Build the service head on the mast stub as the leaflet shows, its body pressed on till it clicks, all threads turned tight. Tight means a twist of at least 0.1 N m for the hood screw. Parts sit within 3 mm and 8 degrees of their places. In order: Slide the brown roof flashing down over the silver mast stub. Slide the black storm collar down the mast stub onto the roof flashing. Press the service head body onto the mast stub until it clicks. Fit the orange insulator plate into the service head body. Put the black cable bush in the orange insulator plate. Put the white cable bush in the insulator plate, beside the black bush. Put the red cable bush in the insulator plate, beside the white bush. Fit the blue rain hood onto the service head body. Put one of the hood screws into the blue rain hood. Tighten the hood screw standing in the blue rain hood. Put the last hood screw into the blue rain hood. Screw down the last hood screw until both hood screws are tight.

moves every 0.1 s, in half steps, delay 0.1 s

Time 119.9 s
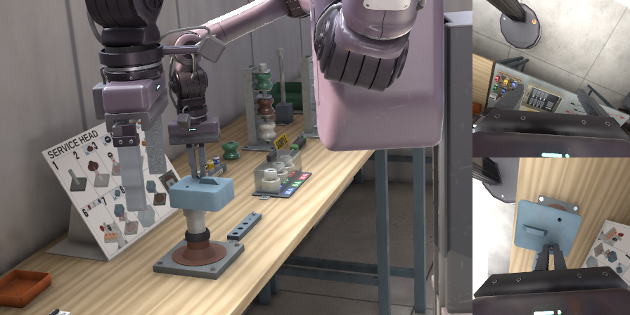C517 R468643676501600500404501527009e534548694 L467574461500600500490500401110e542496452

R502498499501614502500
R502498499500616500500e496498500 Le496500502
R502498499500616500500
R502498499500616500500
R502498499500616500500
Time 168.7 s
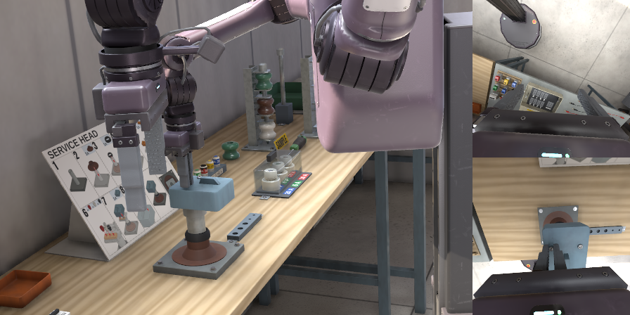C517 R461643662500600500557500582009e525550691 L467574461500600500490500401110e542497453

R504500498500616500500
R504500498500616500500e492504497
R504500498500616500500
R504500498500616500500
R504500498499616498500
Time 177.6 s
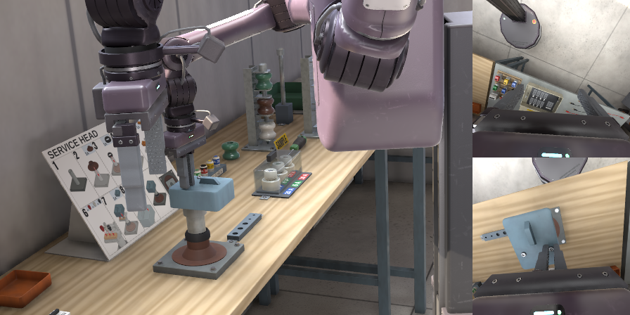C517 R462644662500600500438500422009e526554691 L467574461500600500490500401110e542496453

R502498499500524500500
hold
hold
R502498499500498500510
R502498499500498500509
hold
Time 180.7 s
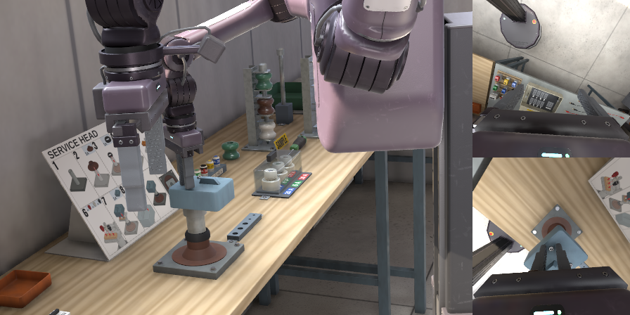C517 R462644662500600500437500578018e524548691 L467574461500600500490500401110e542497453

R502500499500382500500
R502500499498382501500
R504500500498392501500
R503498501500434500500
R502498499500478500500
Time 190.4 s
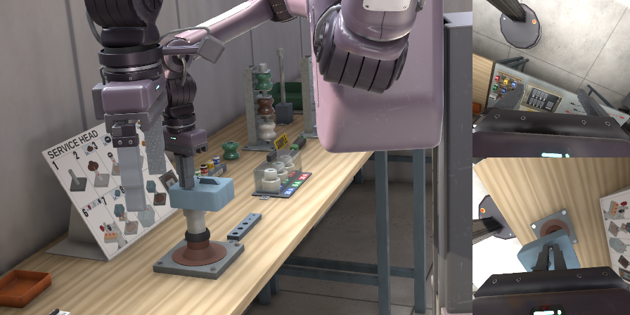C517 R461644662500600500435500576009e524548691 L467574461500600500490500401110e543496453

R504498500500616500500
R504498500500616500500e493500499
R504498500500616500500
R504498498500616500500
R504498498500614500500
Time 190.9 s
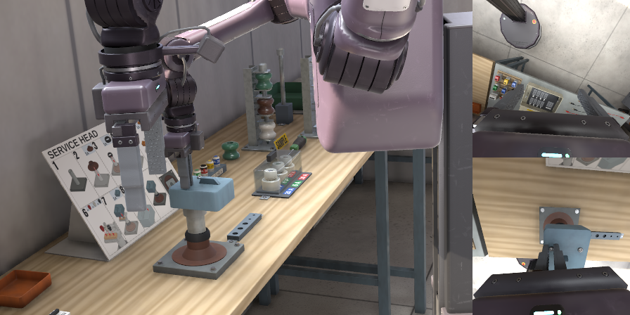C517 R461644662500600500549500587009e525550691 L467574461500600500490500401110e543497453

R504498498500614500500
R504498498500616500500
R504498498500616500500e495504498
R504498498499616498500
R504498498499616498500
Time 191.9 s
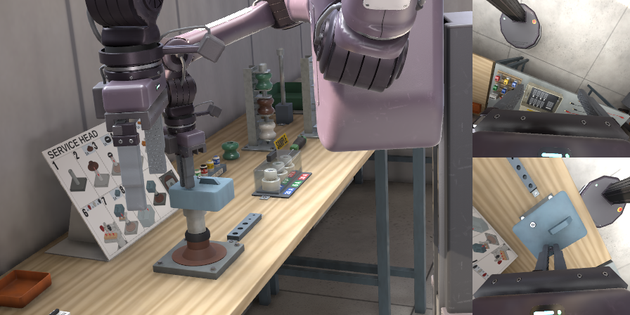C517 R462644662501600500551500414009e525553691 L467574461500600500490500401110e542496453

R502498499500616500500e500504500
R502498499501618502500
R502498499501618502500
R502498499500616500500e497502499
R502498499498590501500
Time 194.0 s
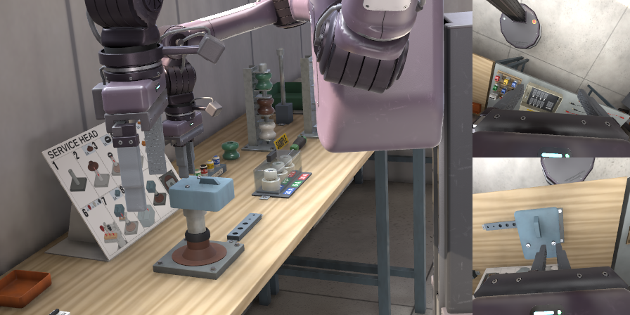C517 R463637665500600500475500403018e529552692 L467574461500600500490500401110e542496453

R523498549500406500500
R524500551500406500500
R520510539500408500500
R511528519500414500500e505498502
R505536506500426500500e493498499
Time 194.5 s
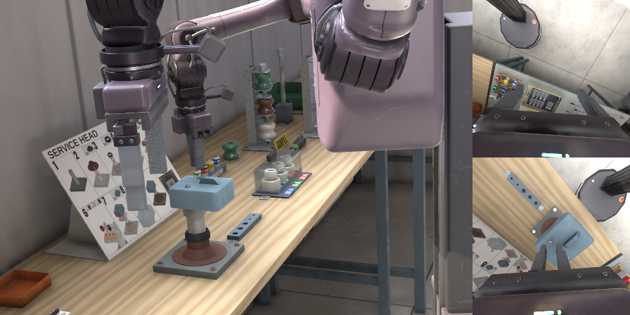C517 R468640676501600500557499418018e536551694 L468574461500600500490500401110e542496453

R500528500500444500500
R501516497500466500500
hold
R504500500501498502500
hold
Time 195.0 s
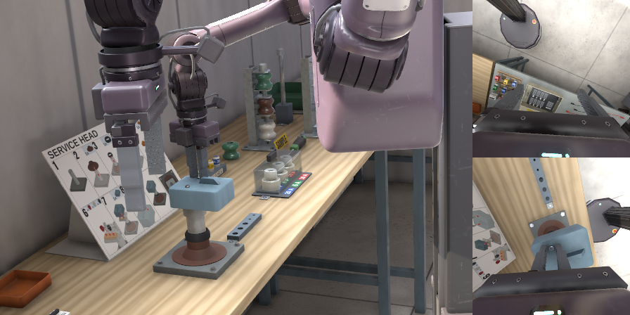C517 R468644676500600500578500438018e535551694 L467574461500600500490500401110e542496453

hold
R502498499500500500481
hold
hold
hold
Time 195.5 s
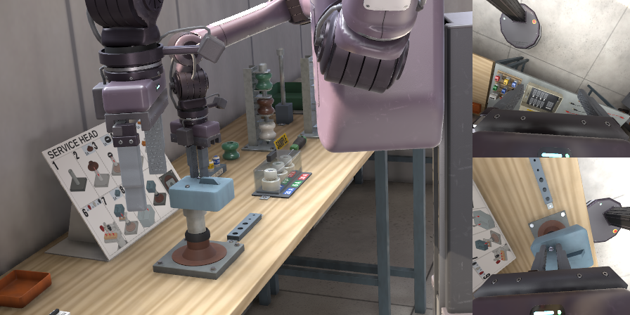C517 R468644676500600500578500438018e535551694 L467574461500600500490500401110e542496453

hold
hold
R502498499500526500500
R502498499500572500500
R502498499500604500500
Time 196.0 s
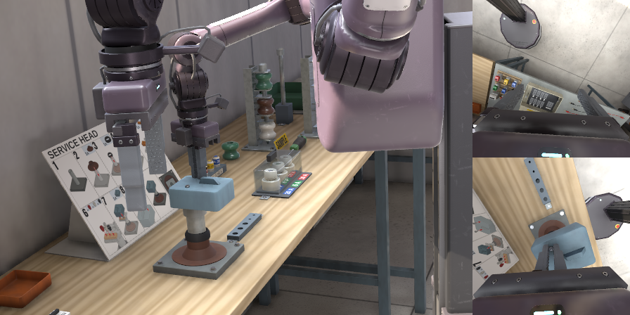C517 R468644676500600500568500426009e535551694 L468574461500600500490500401110e542496453

R502498499500614500500
R502498499500616500500
R502498499500616500500
R502498499500616500500
R502498499500616500500e496498500
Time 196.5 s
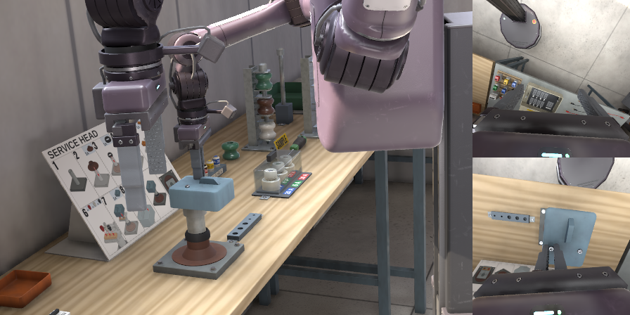C517 R468644676500600500457500410009e535553694 L467574461500600500490500401110e542496453

R502498499500590500500
R502498499500542500500
hold
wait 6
R503498496500502500510
hold
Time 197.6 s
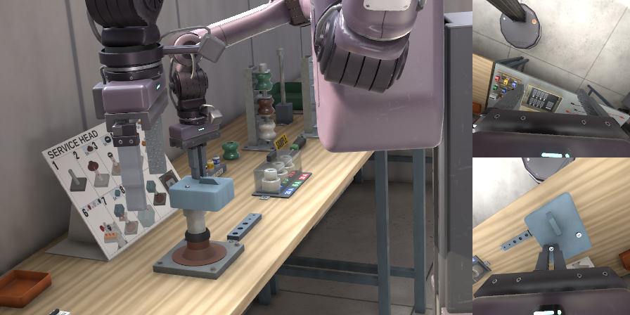C517 R468644676500600500425500434008e535552694 L467574461500600500490500401110e542496453

hold
hold
R502498499
hold
R503490501
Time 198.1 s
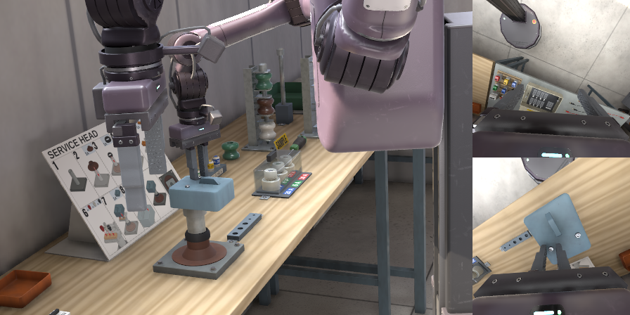C517 R468644675500600500425500434018e535552694 L468574461500600500490500401110e542496453

R503474501
R502460499
R502452499
R502460499
R504480498
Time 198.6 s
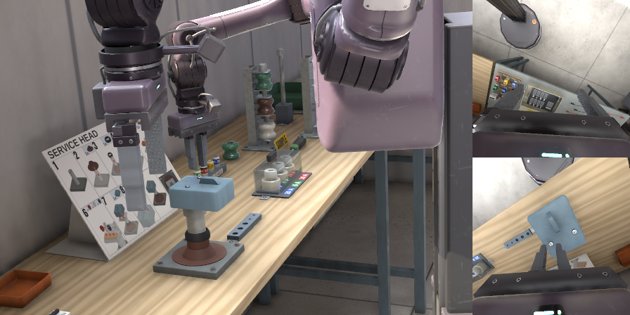C517 R468635676500600500425500434018e537551694 L468574461500600500490500401110e542496453

hold
hold
hold
hold
R534490511501502502540
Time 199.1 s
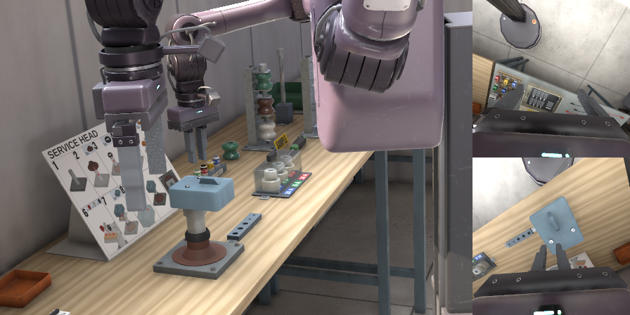C517 R468634675500600500425500434018e537551694 L467574461500600500490500401110e542496453

R569482521501506502540
R598478530500508500540
R608476533500508500540
R596478530500508500540
R574486521499506498540
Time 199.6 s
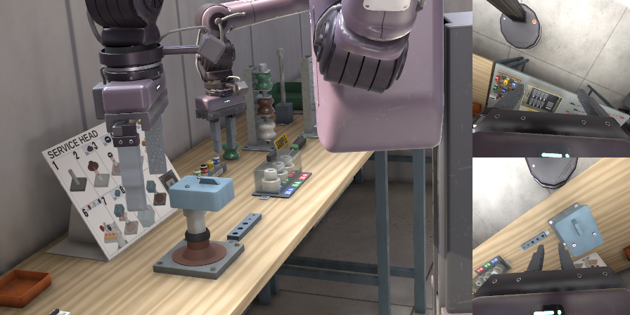C517 R487630682500600500421500438035e557547695 L468574461500600500490500401110e543496453

R540492510499504498540
R510496502500502500540
R500500500500500500531
hold
hold
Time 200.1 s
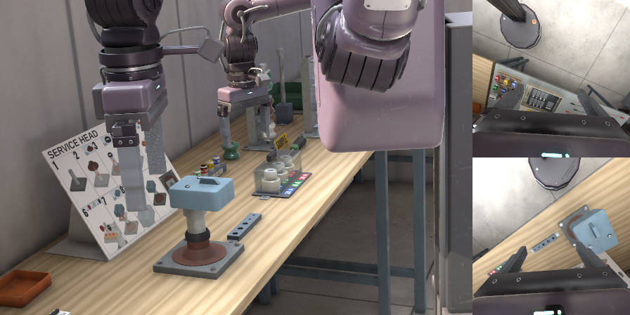C517 R496628685500600500420500441110e567545693 L467574461501600500490500401110e542496453

hold
hold
hold
R499498498
hold
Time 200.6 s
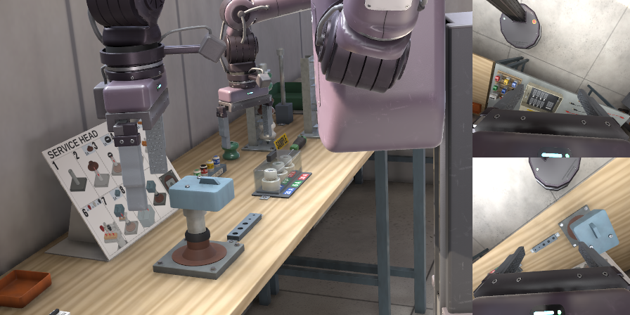C517 R497628685500600500420500441109e567545693 L468574461500600500490500401110e542496453

hold
hold
hold
hold
hold
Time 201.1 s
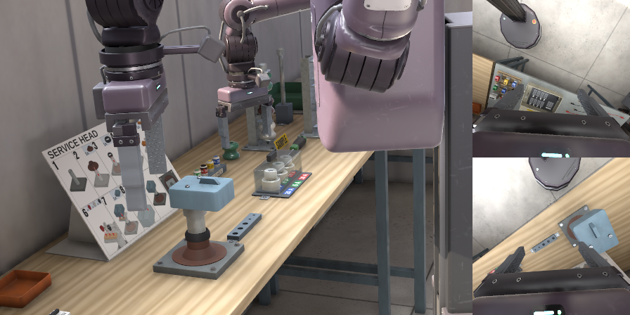C517 R496628685500600500420500441109e567545693 L468574461500600500490500401110e542496453

hold
hold
hold
hold
hold
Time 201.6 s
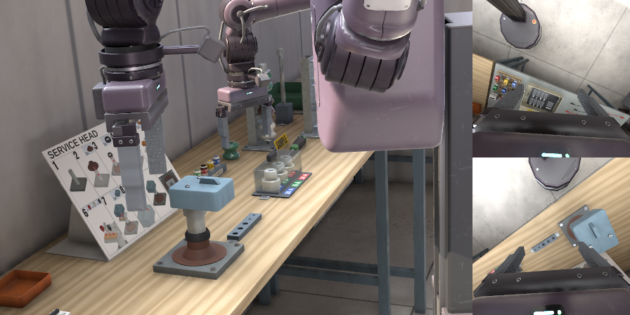C517 R496628685500600500420500441109e567545693 L467574461500600500490500401110e542496453

done
